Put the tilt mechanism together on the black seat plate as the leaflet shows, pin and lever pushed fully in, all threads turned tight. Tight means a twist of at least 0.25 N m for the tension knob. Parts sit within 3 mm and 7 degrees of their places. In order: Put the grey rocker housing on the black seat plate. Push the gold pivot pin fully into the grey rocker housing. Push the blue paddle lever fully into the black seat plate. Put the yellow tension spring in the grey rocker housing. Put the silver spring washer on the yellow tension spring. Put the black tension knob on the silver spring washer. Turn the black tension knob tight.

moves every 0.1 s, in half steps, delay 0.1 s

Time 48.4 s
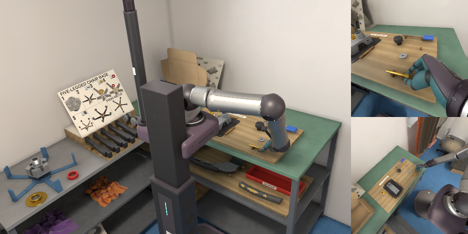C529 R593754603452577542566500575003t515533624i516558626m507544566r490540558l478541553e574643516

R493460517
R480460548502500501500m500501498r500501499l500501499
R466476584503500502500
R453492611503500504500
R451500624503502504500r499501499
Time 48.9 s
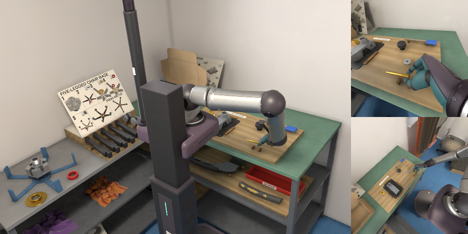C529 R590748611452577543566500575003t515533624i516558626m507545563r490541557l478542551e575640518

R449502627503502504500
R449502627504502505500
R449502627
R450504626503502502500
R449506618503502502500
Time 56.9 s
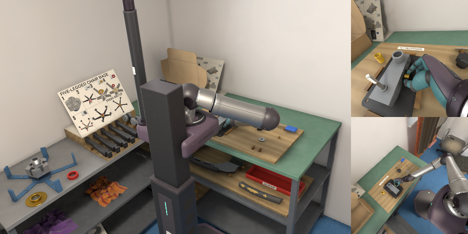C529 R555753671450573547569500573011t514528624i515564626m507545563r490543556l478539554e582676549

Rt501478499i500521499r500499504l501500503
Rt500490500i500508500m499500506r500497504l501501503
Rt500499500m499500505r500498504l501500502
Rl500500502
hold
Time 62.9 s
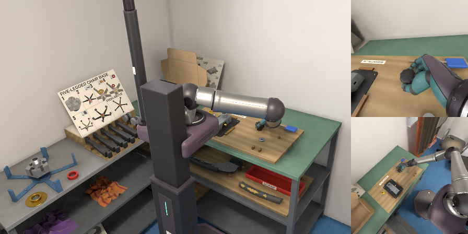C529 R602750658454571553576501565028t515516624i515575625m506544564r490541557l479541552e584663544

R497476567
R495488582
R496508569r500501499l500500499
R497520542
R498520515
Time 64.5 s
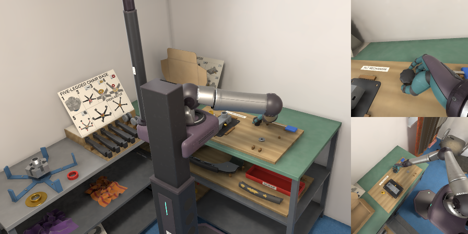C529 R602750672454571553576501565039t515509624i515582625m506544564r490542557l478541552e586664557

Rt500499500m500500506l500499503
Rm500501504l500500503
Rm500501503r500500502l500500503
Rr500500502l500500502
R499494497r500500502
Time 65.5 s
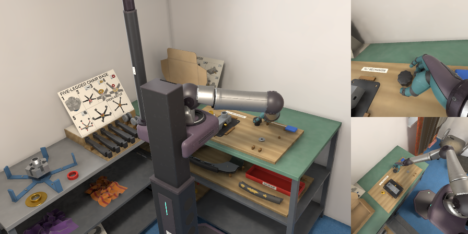C529 R605746669454571553575500566048t515504624i515590625m506543574r490540566l479540559e586660555

R601476435490492490500
R616492432487488486500
R620500430486488485500
R621502428486488485500
R617500431486488485500
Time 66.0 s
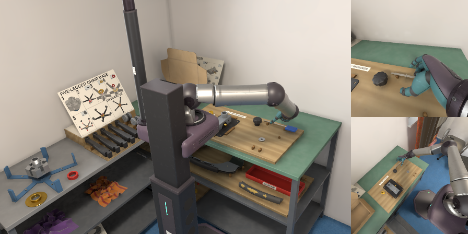C529 R627743656457579544571500570048t515504624i515590625m506543574r490540566l479540559e587651556

R602500441486490488500
R579500453490492490500
R549500470
hold
hold
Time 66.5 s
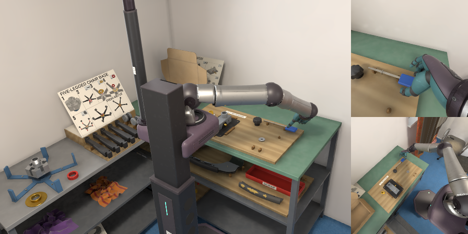C529 R645743645460584536567500575048t515504624i515590625m506543574r490540566l479540559e587654562

hold
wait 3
R491512504t500506500i500495500
R485524510
R480536516t500505500i500495500
R479538518t500501500i500499500
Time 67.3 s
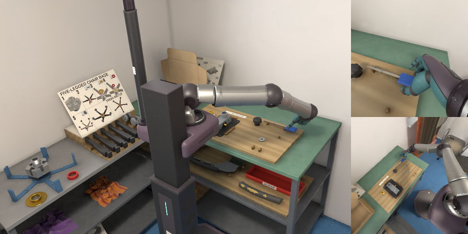C529 R644746646460585535567500575041t515509624i515585625m506543574r490540566l479540559e587655563

R480538516498500499500t500509500i501491500m500500499r500500499l500500499
R480534514t500503500i500497500m500501500r500499500l500499500
R485522510t500510499i501490499m500500499r500500499l500500499
Rt500498500i500502500m500500501r500500501l500500501
hold
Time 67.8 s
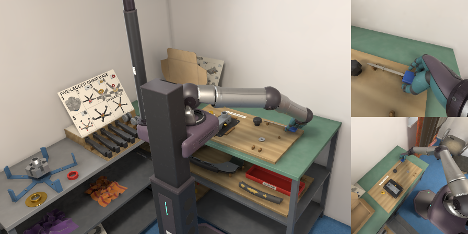C529 R641753649461585535567500575028t515517624i516576625m506544574r490540565l479539559e586660565

hold
R498498499
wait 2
R498498499t500513500i500488500
hold
Rt500512500i500488500
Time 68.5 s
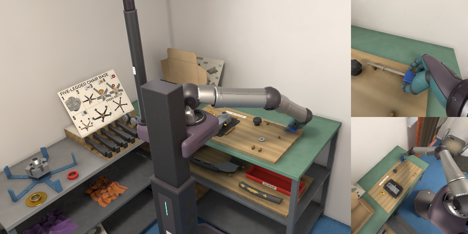C529 R641753649461585535567500575025t515519624i515574626m506544575r490540567l479539560e586660565

Rt500501499i500497499m500500499r500500499
Rt500507498i501491498m500500497r500500497l500500498
Rt501513497i502485496l501500497
Rt501515497m500500497r500500497
Rt501517496i502484496m500500497r500500497l501501497
Rt501517497m500500497r500500497
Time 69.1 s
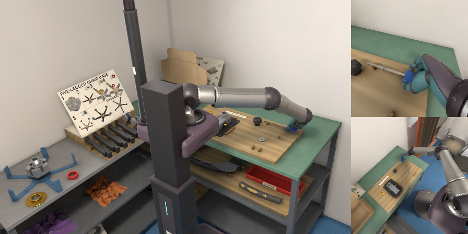C529 R641753649461585535567500575021t515521624i515571625m506544571r490540563l479539557e586660565

Rt501516497m500500497r500500497l500500498
Rm500500497r500500497l500500498
hold
R498494499m500500497r500501497l500501498
R498476499
R494456499
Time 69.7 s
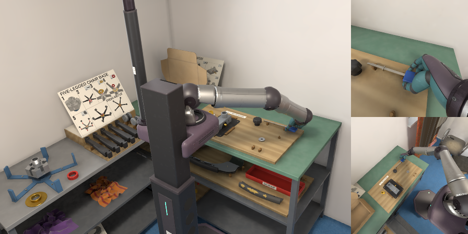C529 R641753649461585535567500575021t515521624i515571625m506544566r490540558l479540553e586660565

R472442500m500501498r499501499l500501499
R445438504502500501500
R413448504503500504500
R389462506504500505500r500502499l500500499
R373482506503500506500
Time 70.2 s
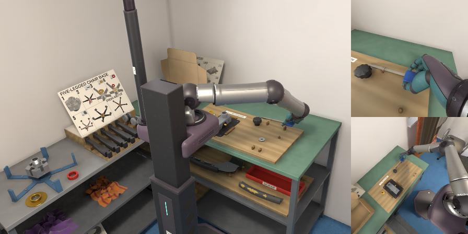C529 R634743649460585535567500574022t515521624i515571625m506545563r490542557l478542552e587648559

R368498506503500506500
R368516506
R371530505504500505500
R378540509504500505500
R390544512
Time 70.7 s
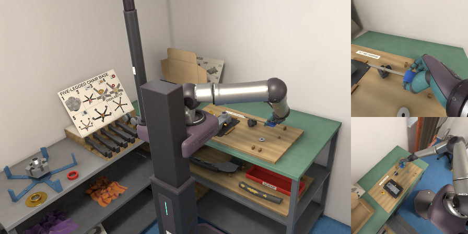C529 R608744651458583537567501574022t515521624i515571625m506545563r490543556l478542551e586644549

R416540519503500504500
R440536521
R468524516
R483512509
hold
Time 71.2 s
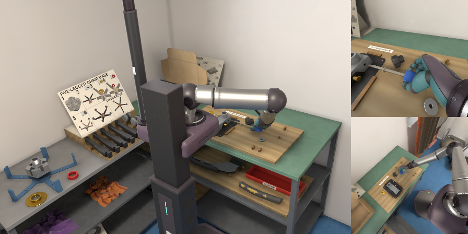C529 R592752654456581539567501574022t515521624i515571625m506545563r490543556l478542551e586653547

hold
hold
hold
hold
hold
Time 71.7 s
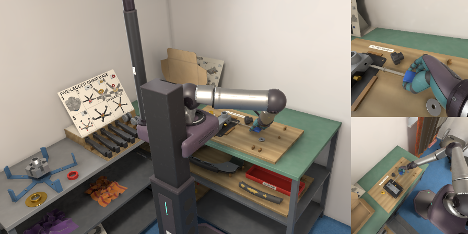C529 R591752654456581539567501574022t515521624i515571625m506545563r490543556l478542551e586654547

hold
hold
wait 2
R495498502
R491498504
R486498508
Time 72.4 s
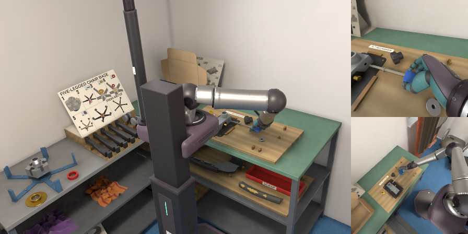C529 R591752654456581539567501574022t515521624i515571625m506545563r490543556l478542551e586654547

R486498508
R487498511
R488498509t503516497
R487498511502500501500
R485498510
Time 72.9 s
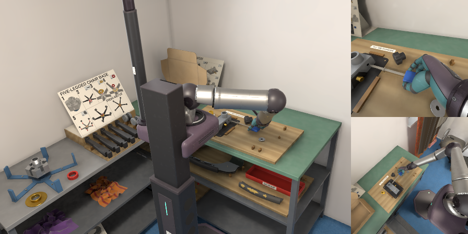C529 R589752656456581539567501574022t515521624i515571625m506545563r490543556l478542551e586654548

R485498510
R488498509
R488498509
R488498509
R485498510
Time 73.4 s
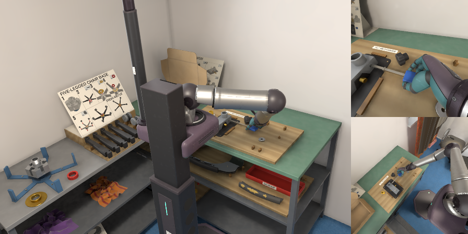C529 R587752658456581539567501574022t516521624i515571625m506545563r490543556l478542551e586655549

R488498509
R488498509
R488498509
R488498509
R487498511
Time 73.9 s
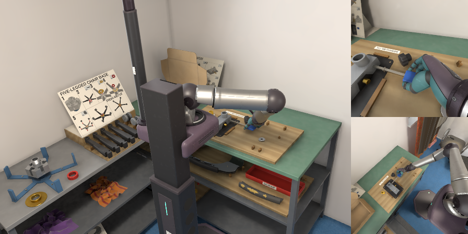C529 R585752661456581539567501574022t516521624i515571625m506545563r490543556l478542551e586656551

R488498509
R488500509
R488500509
R486498508
R485498510
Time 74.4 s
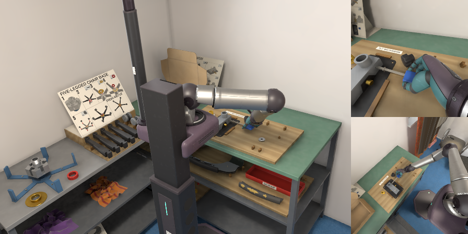C529 R582752663456581539567501574022t516521624i515571625m506545563r490543556l478542551e586656552

R486498508
R488498509
R488498509
R487498511
R485498510
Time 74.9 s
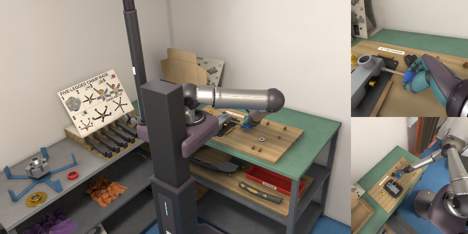C529 R580752665456581539567501574022t516521624i515571625m506545563r490543556l478542551e586657554

R485498510t501516496
R488500509
R488500509
R488500509
R488498509
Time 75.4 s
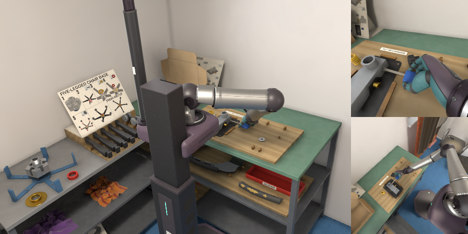C529 R578752667456581539567501574022t515521624i515571625m506545563r490543556l478542551e586657556

R489498508
hold
R494498503500500500500
hold
hold
hold
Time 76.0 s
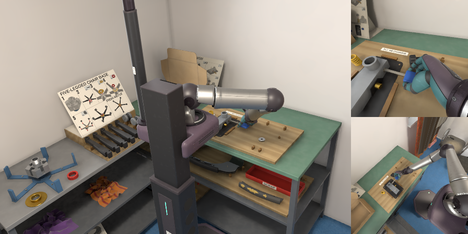C529 R577752668456581539568501574022t514521624i515571625m506545563r490543556l478542551e587657557

hold
R498498499
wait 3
R498498499
hold
hold
Rt504516497i502485497
Rt503515497i501487497
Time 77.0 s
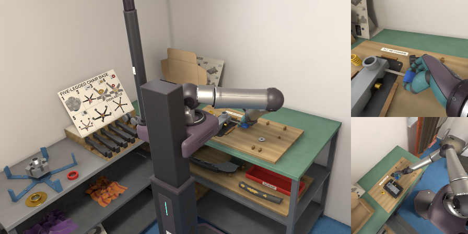C529 R577752668456581539567501574022t515521624i515571625m506545563r490543556l478542551e587657557

R496498500t501507499i500494499
R495498502t499499500i500501500
R494500503t500497500i501502500
Rt500495500i501504500
R497500501t501492500i501509500m500499504r500499502l500499501
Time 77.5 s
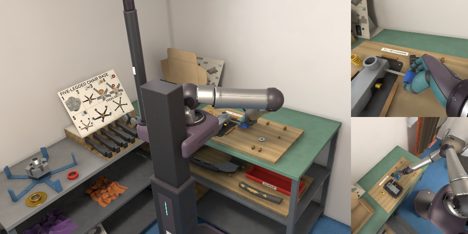C529 R576752668456581539567501574025t514519624i515573625m506545563r490543556l478542551e587657557

Ri500510500m500500506r500498506l501498505
Rt500496500i499509500m500500506r500499504l500499504
Rt500499500i499506500m500500506r500497504l500499503
Ri499501500m500499505r500498504l501498503
Ri500498500
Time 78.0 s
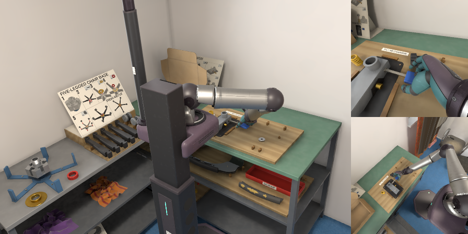C529 R576752668456581539567501574037t515512624i515584625m506544570r490541561l478540555e586657557

R498498499i500497500m500500502l501499502
Rr500500502l500500501
R499486497l500501501
R503472495i500499500r500501501
R497444496500508500500r500501501l500501501
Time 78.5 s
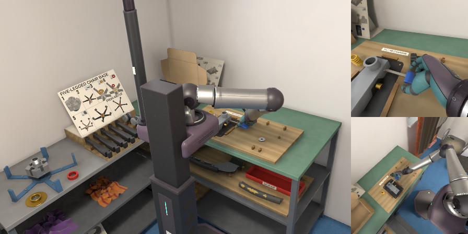C529 R576752668456581539567501574036t515512624i515582625m506544574r490539565l479538558e587657557

R485418503503518499500
R462398518504534500500
R438392532507550499500
R415408544507568499500e502508549
R396430554509582500500e498514621
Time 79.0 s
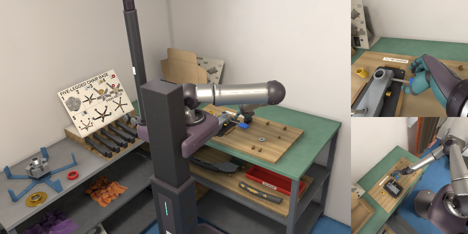C529 R572736671463580547578500562036t515512624i515581625m506544574r490540566l478539559e587648555

R382456562511592501500e482526694
R374474569512598500500e453560738
R370494571513600498500
R367512572512602500500
R372536568512598500500
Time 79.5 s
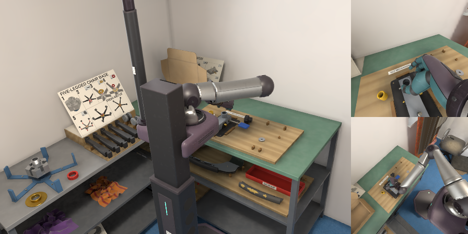C529 R552726685498576565600498505036t515512624i515581625m506544574r490540566l478539559e582656590

R380562563509592500500
R398578550507576499500
R422576536505560498500e358588590
R451556518504538497500
R475532507
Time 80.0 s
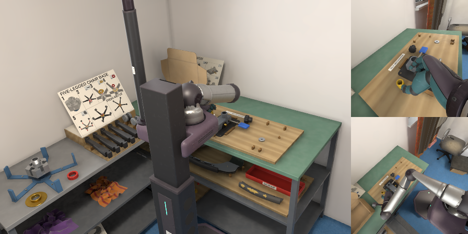C529 R531737697537571559585500447036t515512624i515581625m506544574r490540566l478539559e551680625

hold
hold
hold
hold
hold
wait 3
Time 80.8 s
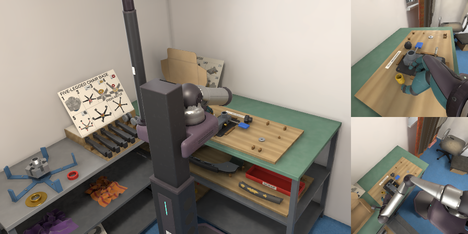C529 R528741698543571557580500440036t515512624i515581625m506544574r490540566l478539559e545684627

R502498497
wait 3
R503500499t500501500i500499500
R509510508t500504500i500496500
R518522517t501514499i501487499m500500498r500500498l501500499
R525532525t500505500i500495500m499500500r500500499l501500500
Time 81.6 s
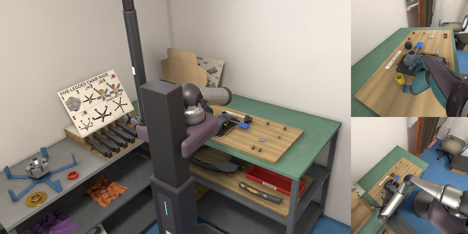C529 R529742699543571557580500440032t515515624i515578625m506544574r490540566l478539559e545684627

R527536529t501514498i501487498m500500498r500500498l500500499e485498510
R527536529t500495500i500505500m500500501r500500501l500500501e484488516
R525532528501500503500
R518522517
R509510508
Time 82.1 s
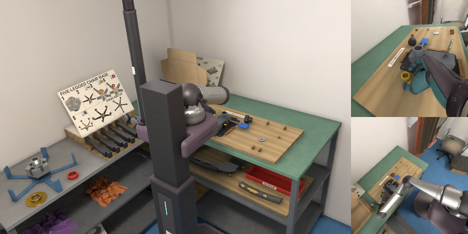C529 R534750705542571557580500440027t515518624i515576625m506544574r490540566l479539559e542683629

R503502499500500500500
hold
hold
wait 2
Rt500512500i500489500
hold
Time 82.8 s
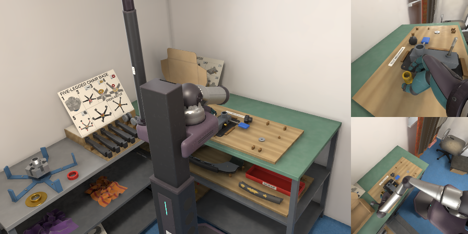C529 R535751706542571556580500440029t515517624i515577625m506544574r490540566l479539560e542683630

Rt500511500i500489500
Rt500504500i500495500
R501498498t500503499i500496499m500500499r500500499l500500499
Rt501512497i502488496m500500497r500500497l500500497
Rt502520494i503481493
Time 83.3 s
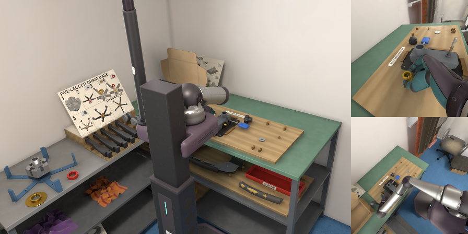C529 R535751706542571556580500440013t515526624i515566625m506544573r490540566l479539559e542683630

Rt502519494m500500497r500500497l501501497
Rt503522493i503480493m500500497r500500497
Rm500500497r500500497l501501498
Rm500500497r500500497l500500498
Rm500500497r500500497l500500498
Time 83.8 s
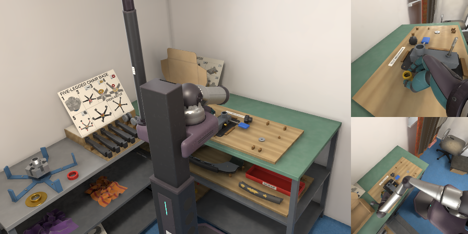C529 R535751706542571556580500440011t515528624i516565625m506544568r490540561l479540555e542683630

hold
Rm500500497r500501498l500501498
R499494497
R500472496500498500500
R500446491500494500500m500501498r499501499l500501499
R504424477500480500500
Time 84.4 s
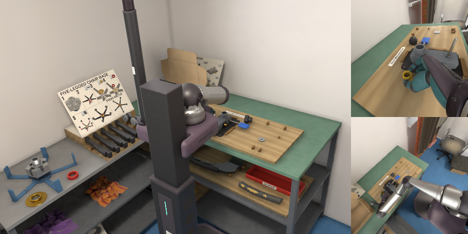C529 R535750706542571556580500440011t515528624i516565625m506544564r490541557l479541552e542683630

R505418462500466500500
R510418450500456500500r500501499
R510422446500450500500
R510422446500448500500e595434429
R507424447500448500500
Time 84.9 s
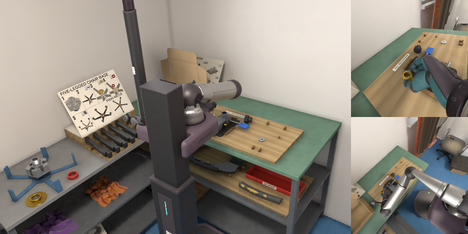C529 R536734700529571564591500459012t515528624i516565625m506545563r490542556l478542551e558672622

R507428447500448500500
R507434447500450500500
R508444445500448500500
R509452448500448500500t504521493i502480493
R509462448500448500500
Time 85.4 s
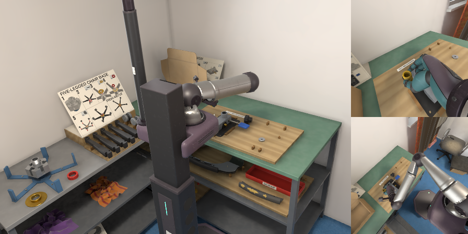C529 R536721690504571570600500495012t515528624i516565625m506545563r490542556l478542551e575657606

R509472448500448500500e546438390
R507482447500448500500
R506490448502448501500
R508494449502448501500
R507498451500448500500
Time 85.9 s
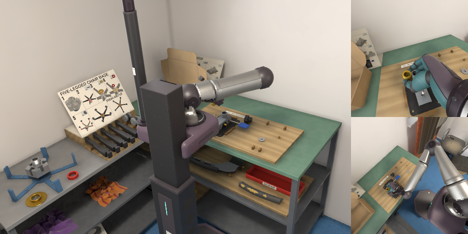C529 R537715679478571567595500531012t516528624i515565625m506545562r490542556l478542551e584643584

R508506454500452500500
R507516456500454500500
R505534462499462502500
R503550470499470502500
R502560480500480500500
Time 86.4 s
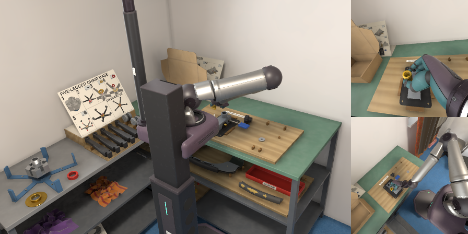C529 R538717670457571556579500561012t516528624i515565625m506545562r490542556l478542551e586636565

R501560489e506564478
R498558495e504566489
R497556496500498500500
R499554497
R498548499
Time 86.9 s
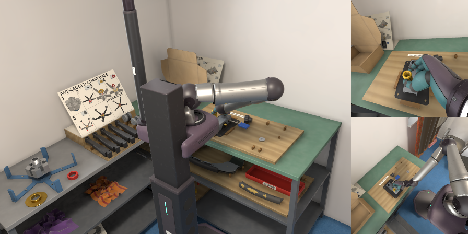C529 R538730667452571552574500568012t516528624i515565625m506545562r490542556l478542551e587648560

R498534499
R498518499t501520494
hold
hold
hold
